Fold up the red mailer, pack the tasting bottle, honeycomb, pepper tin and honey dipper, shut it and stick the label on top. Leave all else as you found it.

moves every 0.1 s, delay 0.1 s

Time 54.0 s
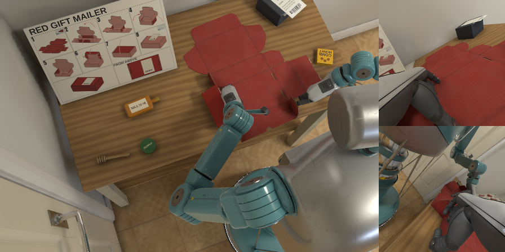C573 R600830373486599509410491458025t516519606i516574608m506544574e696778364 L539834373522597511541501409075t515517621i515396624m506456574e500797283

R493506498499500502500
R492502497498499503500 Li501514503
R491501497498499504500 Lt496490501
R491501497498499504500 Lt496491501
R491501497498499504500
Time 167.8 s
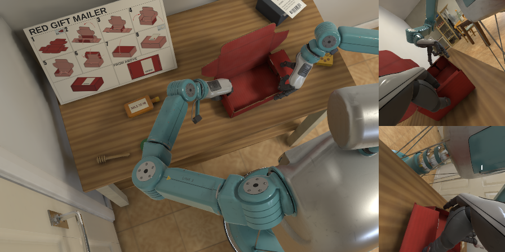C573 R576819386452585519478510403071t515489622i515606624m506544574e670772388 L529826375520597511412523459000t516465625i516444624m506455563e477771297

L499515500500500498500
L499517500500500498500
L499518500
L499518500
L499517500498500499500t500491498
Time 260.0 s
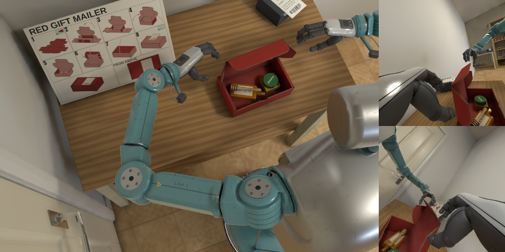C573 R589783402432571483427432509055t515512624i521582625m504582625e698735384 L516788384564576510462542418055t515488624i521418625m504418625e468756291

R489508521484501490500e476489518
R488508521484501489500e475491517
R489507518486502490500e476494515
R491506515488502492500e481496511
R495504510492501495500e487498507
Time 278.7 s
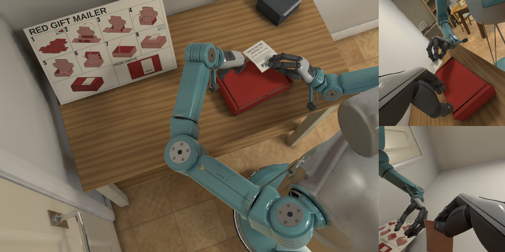C573 R564797389404513524490402515000t515539624i521549625m505551624e680788382 L532804386500600500411500454034t515478624i521429625m504428625e498758308

R495500493
hold
hold
R500500500500500500500
R501503500499500500500
R501508499498500499500
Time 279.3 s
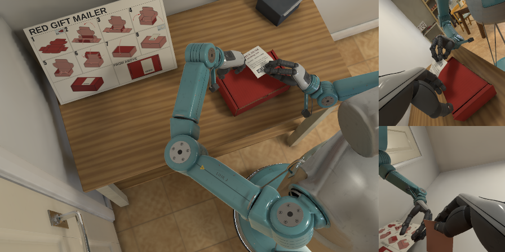C573 R562797386404512525492402515000t515539624i521549625m505551624e676791380 L532804386500600500411500454034t515478624i521429625m504428625e498758308

R502513497496500498500 L506502504
R502516496495500497500 L517505510
R503518495493500496500 L529509517
R504518493491500495500 L538512523
R504516493490500495500 L539513523e527502525
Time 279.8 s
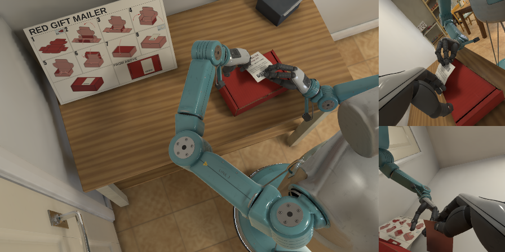C573 R563804384405518524488403523000t515539624i521549625m505551624e677793378 L538806390500600500411500454034t515478624i521429625m504428625e502759313

R503514493490500495500 L535514520e526501522
R502512494491500495500 L525514515
R502510495492500496500t503511496m500498499 L514516508
R502506497494500497500 L506515504
L502513501
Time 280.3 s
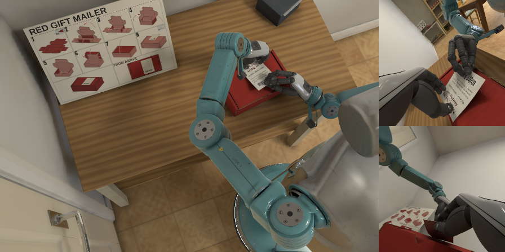C573 R564811381407529520480410538000t515539624i521549625m505551625e679793374 L554813399500600500411500454034t515478624i521429625m504428625e514761322

L500509500
R500501500 L499506499m500500501
Li500499500
R500500500
Lt499499500m500499501
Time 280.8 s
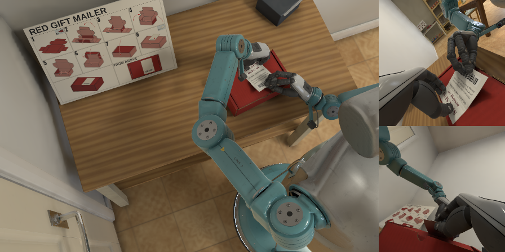C573 R565812380407531520479411540000t515539624i521549625m505551625e680793374 L554816400500600501411500454034t515478624i521430625m504429625e515762322

Rt503508497i499494497m500498499 Li500498500
Rt501503499i500498499m500499500
R500499500t500499500i500501500m500501500
R500498500t500499500i500501500m500502500 Lt499499501
R500498500t500498500i500502500m500502500 Li500500501m500498502
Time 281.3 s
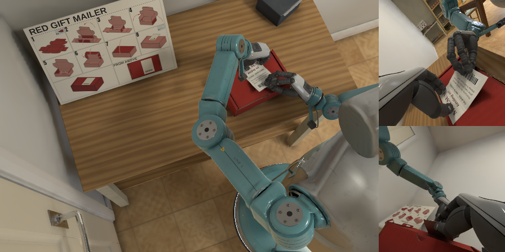C573 R565812380407531520479411540000t515538624i521550625m505551625e680793374 L554816400500600501411500454035t515478624i521428625m504429625e515762322

R502499497t501498500i500503500m500503500 Li500501500
R504500493t501494500i500508500m500507500 Lt499499500i500501500
R505500490t502492500i500511500m500508500 Lm499498501
R506499489t504493500m500507500 Lm499497501
R506499489t506494500
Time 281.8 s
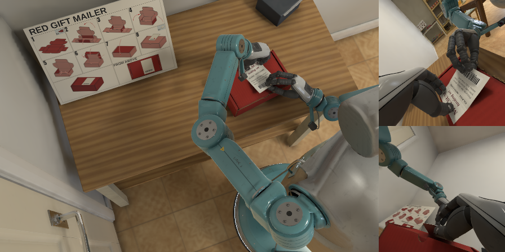C573 R566812379407531520479411540012t511531624i521556625m504558625e681793373 L555816400500600500411500454033t516477625i521429625m504430625e515762322

R506500490t506497500
R505501490 Lt497501500
R505501491t504500500 Lt498502500
R503500494
R501500498t502501500
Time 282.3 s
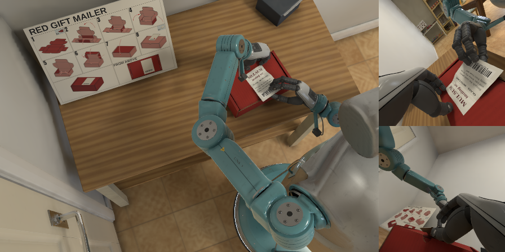C573 R568812373407531520479411540022t517525624i521562625m504562625e683793370 L554816400500600501411500454032t515476624i521429625m504429625e515762322

Rt500502500 Lt498502500
Rt499502500 Lm501497501
Rt498502500 Lt498503500
hold
Rt498501500
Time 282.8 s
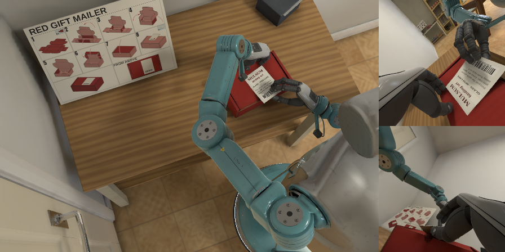C573 R569812373407531520479411540020t518527624i521562625m504562625e683793370 L554816400500600501411500454033t516476624i521429625m504429625e515762322

L498506499499500500500
Rt498501500 Lt497503500
Rt498501501
Lm500497502
Lt497503501
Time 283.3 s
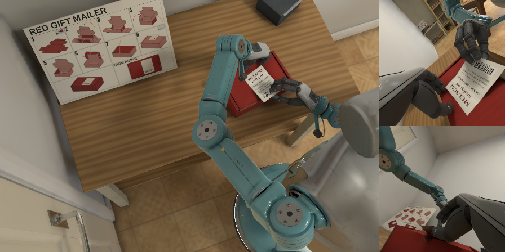C573 R569811373407531520479411540019t515528624i521562625m504562625e683793370 L554816400500600501411501454034t515477624i521429625m504429625e515762322

R499501501
hold
hold
Rt500500499
Lt498504500
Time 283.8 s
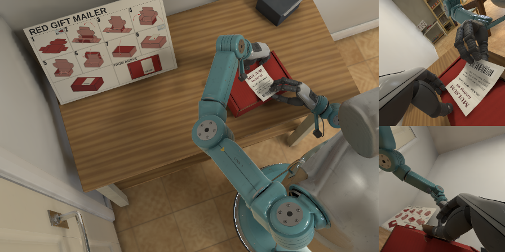C573 R569812373407531520479411540018t514529625i521562625m504562625e683793370 L554816400500600501411500453034t515477624i521429625m504429625e515762322

Rt501499499
hold
Lm500496501
L498506499
Lt498503501
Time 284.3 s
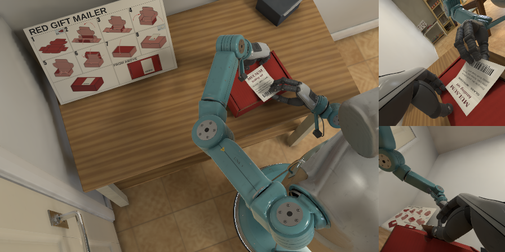C573 R569812373407531520479411540019t515528624i521562625m504562625e683793370 L555816400500600501411501454034t515478624i521429625m504429625e515762322

Ri500497500m500497500 L498504499m500496502
Ri500496500m500496500 L497499500
L494493499
Ri500496500m500496500 L491487498t501500500
Ri500496500m500496500 L487484494t502498499m500501499
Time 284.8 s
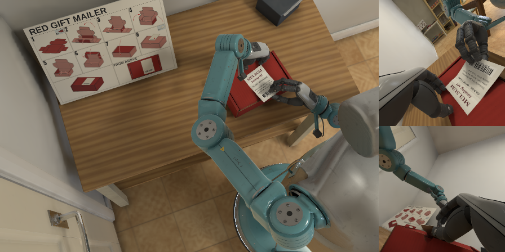C573 R568812373407531520479411540016t515528624i521559625m504559625e683793370 L553815400500600500411500454038t513480625i521429625m504426627e515762322

Ri500496500m500496500 L482486489t502497499m500503498
Ri500495500m500496500 L478488486
Ri500495500m500496500 L476489484
R500498501501500500500t500501500i500499500m500501500 L477490484m500501500
R499493502503501501500t500505500i500499499m500501500 L480492486500499500500e483495486
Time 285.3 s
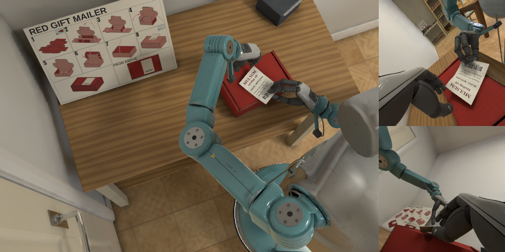C573 R568812373407531520479411540010t515528624i521553626m505553625e683793370 L544808394500600500411500454034t515478624i521429625m504428625e506760316

R498488505505501502500t501510498i500497498m500500499 L486494491e487495490
R497485507507502503500t501513497i499494497m500497499 L493497495
R496485510509502504500
R493487513510502504500m500497499 L500500500
R492491515509502504500t500504499i500496499
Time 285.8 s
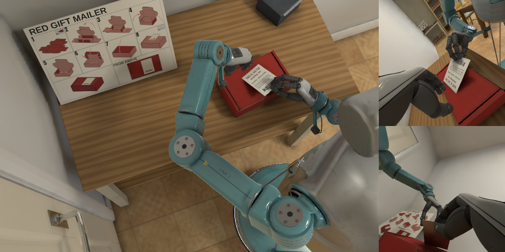C573 R567806376406525525483407532000t516537622i520549623m504552624e682793372 L538805390500600500412500453034t515477624i521429625m504429625e501758312

R492494514508502504500t500505499e488501509
R494496511506502503500i500495499m500498500
R497498506504501502500t500506498i500495498m500497499
Rt500507498i499494498
R500500500500500500500t501508498m500497499
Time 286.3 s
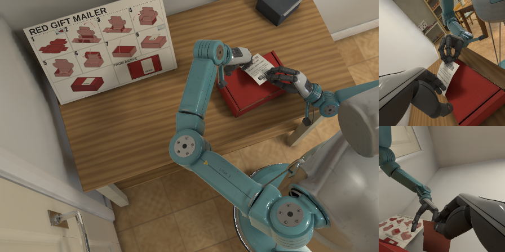C573 R564802382406516530490403520000t516537623i521548624m504551624e678794375 L538805390500600500412500453034t515477624i521429625m504429625e501758312

hold
Rt501509497i500493497
R500504498498503500500m500497499 L510502506
R501508497496506501500t501509497 L524504513
R502511495494507501500 L534507518
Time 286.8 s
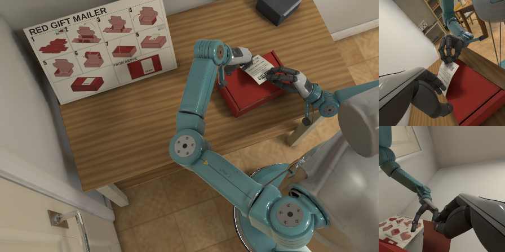C573 R564803382406516531490403521000t516537623i521548624m504550624e678794374 L539805390500600500412500453034t515477624i521429625m504429625e502758313

R502512495492507499500 L537509519
R502513494490504497500 L529511515
R502512494489502495500 L517512509
R502510495490500495500 L506509504
R502508496492500495500 L502504501
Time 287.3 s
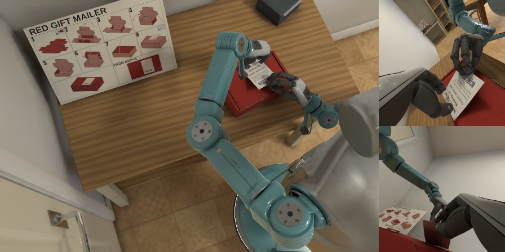C573 R565809380410524537490407536000t516537623i521548624m504550625e678798366 L554810398500600500412500453034t515477624i521429625m504429625e512760321

R501505498495500497500
hold
hold
L500504498
L500509497
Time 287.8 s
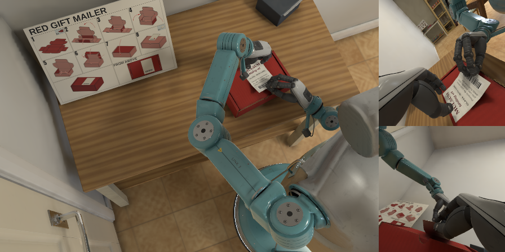C573 R566812379412531534485411543000t516537623i521548624m504550625e679797364 L555811399500600500412500453034t515477624i521429625m504429625e513761322

L499512497
L499512497
L499510498
L500508499
L500508499
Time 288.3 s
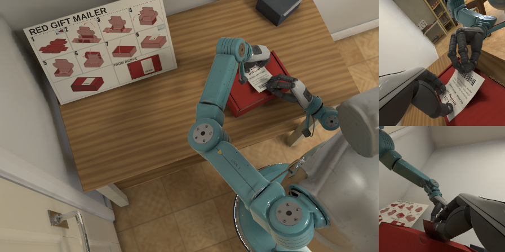C573 R565811379411531534485411543000t516537623i521548624m504550625e679797364 L554816397500600500412500453034t515478624i521429625m504429625e513763320

L499509499
hold
L499509499
hold
Lt500499501
Lt500498500i500501500
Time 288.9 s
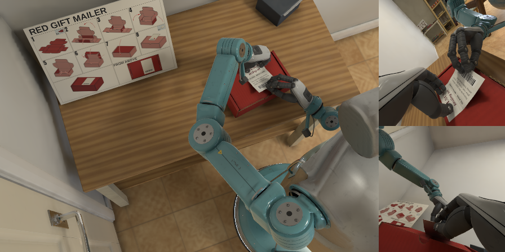C573 R566811379411531534485411543000t516537623i521548624m504550625e679797364 L555816397500600500412500453034t515478624i521429625m504429625e513763320

Lt501494499i500504499m500501500
Lt501491499i500506499m500502500
R500500501t501505499i499496499m500498500 Lt501493499i500504499
R499499503t501500500i500499500m500499500
Rt500499500i500501500m500501500 L501504498t500495499i500499500m500501500
R499499503t500498500i500502500m500503500 L502495496t500497500i500498501m500500501
Rt500498500i500504500m500504500 L505491490i500497501e489496494
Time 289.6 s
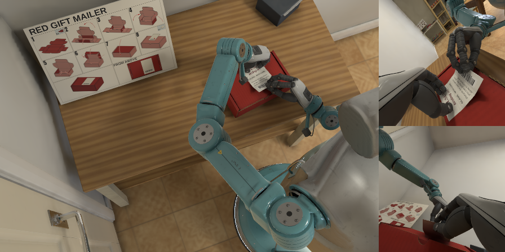C573 R565811379411531534485411543000t516536624i521549625m504549625e679797365 L554816397499600500412500453028t515475624i521434624m504431624e513763320

Rt499497500m500504500 L510493481t500504501i500496501m500498501
Rt499493500i500510500m500510500 L510502480
Rt499492500i500510500 L506507489
Rt499492501i500509501 Lt500502500
Rt499494501m500503501
